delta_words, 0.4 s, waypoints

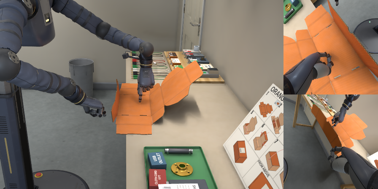R -189 639 1187, 6 100 4, 79 -7 61, 0, tips 32 78 94, 29 110 121, 5 40 64, -10 38 59, -22 38 54. L 15 620 1491, -7 85 52, -10 -52 85, 0, tips 32 -78 95, 28 -109 122, 6 -40 63, -10 -37 59, -22 -37 55. Base. Camera 1505, 1 40 92, 100 -3 0

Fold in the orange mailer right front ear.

R right 2 down 3 near 5 tipaway 1 cw 1 tipright 1t500500500i500500500m500500500r500500499l500500500 L down 7 away 2 tipaway 2t500500500i501488495m500500500r500500500l500500500 B500500500
